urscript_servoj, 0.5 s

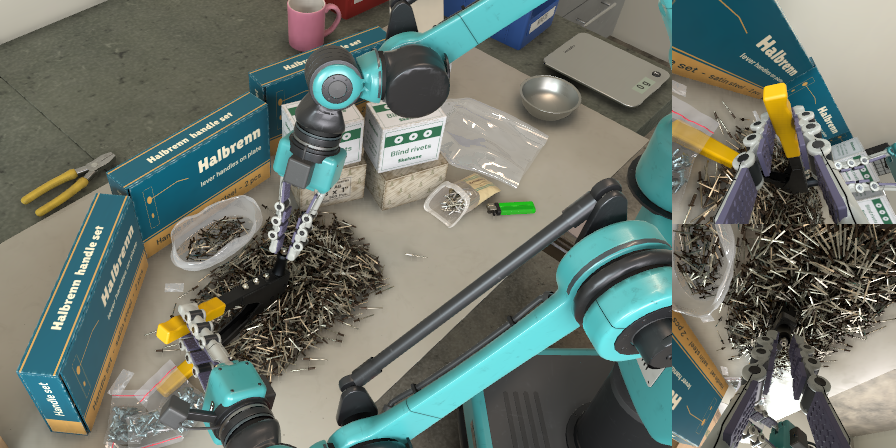R joints -7 37 127 14 75 119, 664 -37 99, 23 27 -93, -90 42 -10, 15. L joints 14 68 138 82 74 -18, 783 111 105, 49 -86 -14, -23 -28 93, 21. Torso joints 28. Camera 631 619 870, -4 -67 -74, -100 1 4
servoj([-0.1253, 0.6499, 2.2109, 0.2500, 1.3012, 2.0740]) # right
rq_move(222) # right
servoj([0.2388, 1.1835, 2.4173, 1.4307, 1.2968, -0.3059]) # left
rq_move(208) # left
set_torso([0.028])

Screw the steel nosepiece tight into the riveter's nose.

servoj([-0.1271, 0.6475, 2.2158, 0.2470, 1.2945, 0.8506]) # right
servoj([0.2389, 1.1837, 2.4176, 1.4316, 1.2968, -0.3056]) # left
rq_move(255) # left
